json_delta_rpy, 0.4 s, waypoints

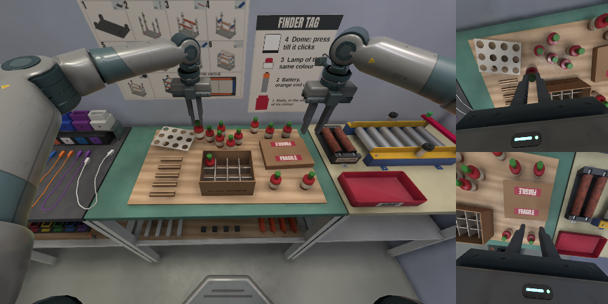R 600 -289 212, -1 0 -100, 0 -100 0, 38. L 694 121 178, 0 0 -100, 1 -100 0, 19. Base. Head 0 48. Camera 136 -1 612, 67 0 -74, 0 -100 0

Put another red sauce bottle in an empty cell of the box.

{"right": {"position": {"x": -0.1, "y": 0.1, "z": -0.2}, "rotation": {"roll": 0.0, "pitch": 0.0, "yaw": -0.1}}, "left": {"position": {"x": -166.6, "y": -50.5, "z": 28.4}, "rotation": {"roll": 0.0, "pitch": 0.3, "yaw": 0.0}, "grip": 0.10}}
